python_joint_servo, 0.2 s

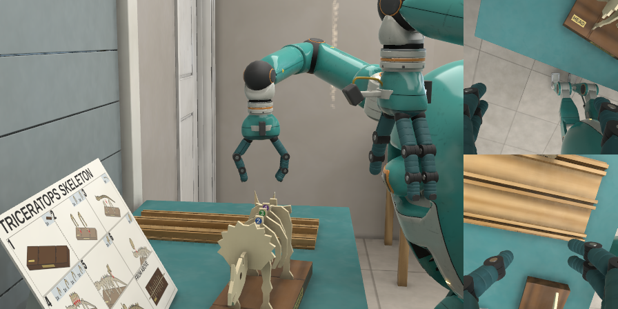R joints 116 104 -86 133 -76 82 60, 363 -315 171, -3 0 -100, -99 12 3, 67, tips 0 -43 145, 12 41 147, -12 41 147. L joints 106 107 -46 134 -54 101 -30, 312 297 299, -1 -1 -100, 0 -100 1, 126, tips 0 75 145, 12 -74 147, -12 -74 147. Torso joints 393. Base. Camera 689 1082 485, -18 -97 -18, -98 18 0
right.servo_j([2.023, 1.816, -1.508, 2.324, -1.319, 1.436, 1.047])
right.gripper.move(0.067)
right.move_thumb(0.000, -0.043, 0.145)
right.move_index(0.012, 0.041, 0.147)
right.move_middle(-0.012, 0.041, 0.147)
left.servo_j([1.848, 1.874, -0.797, 2.336, -0.944, 1.770, -0.526])
left.gripper.move(0.126)
left.move_thumb(0.000, 0.075, 0.145)
left.move_index(0.012, -0.074, 0.147)
left.move_middle(-0.012, -0.074, 0.147)
torso.move(0.393)
base.move(0.000, 0.000, 0.000)

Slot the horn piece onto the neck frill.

right.servo_j([1.955, 1.980, -1.523, 2.311, -1.340, 1.406, 1.001])
right.move_index(0.012, 0.042, 0.146)
right.move_middle(-0.012, 0.041, 0.146)
left.servo_j([1.849, 1.873, -0.796, 2.336, -0.944, 1.771, -0.525])
